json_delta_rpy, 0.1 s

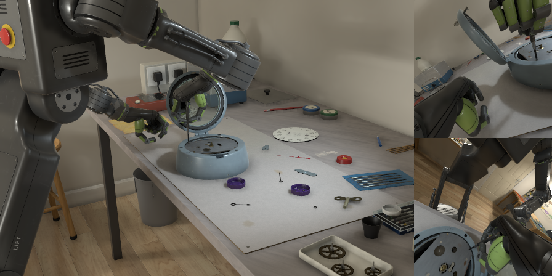R 410 -75 116, -9 8 -99, -80 59 12, 0, tips 17 35 106, 19 53 108, 6 45 62, -10 43 56, -22 42 50. L 450 79 26, 22 -29 -93, -91 29 -31, 3, tips 17 -34 107, 18 -60 107, 6 -43 74, -10 -40 66, -21 -39 59. Base. Camera -620 -997 554, 73 60 -33, 62 -78 -4

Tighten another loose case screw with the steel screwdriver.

{"right": {"position": {"x": 0.5, "y": -0.3, "z": -0.1}, "rotation": {"roll": -0.1, "pitch": 0.0, "yaw": -10.9}}, "left": {"position": {"x": -0.1, "y": -0.4, "z": 0.1}}}
